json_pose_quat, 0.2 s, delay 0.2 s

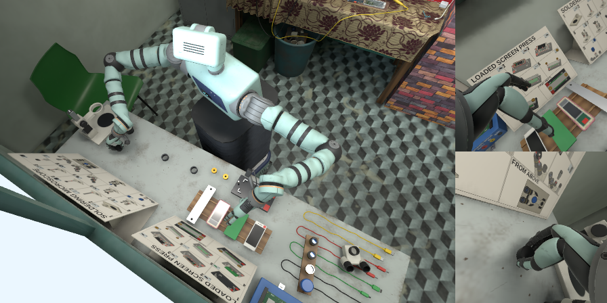R 569 -258 31, 0 0 -100, 83 -55 0, 26, tips 15 19 106, 18 58 106, 4 58 105. L 404 436 229, 5 -31 -95, -100 -10 -2, 81, tips 13 10 103, 18 -89 104, 3 -90 105. Base. Camera 558 625 1159, -29 -37 -89, -72 69 -5
{"right": {"position": [0.569, -0.258, 0.031], "rotation": [0.001, 0.881, 0.474, 0.002], "gripper": 0.026, "thumb": [0.015, 0.019, 0.106], "index": [0.018, 0.058, 0.106], "middle": [0.004, 0.058, 0.105]}, "left": {"position": [0.404, 0.436, 0.229], "rotation": [0.098, 0.730, -0.665, 0.126], "gripper": 0.081, "thumb": [0.013, 0.010, 0.103], "index": [0.018, -0.089, 0.104], "middle": [0.003, -0.090, 0.105]}, "base": [0.000, 0.000, 0.000]}

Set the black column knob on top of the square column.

{"right": {"position": [0.602, -0.273, 0.102], "rotation": [-0.017, 0.865, 0.500, -0.024], "gripper": 0.011, "thumb": [0.015, 0.043, 0.100], "index": [0.017, 0.046, 0.102], "middle": [0.005, 0.047, 0.101]}}
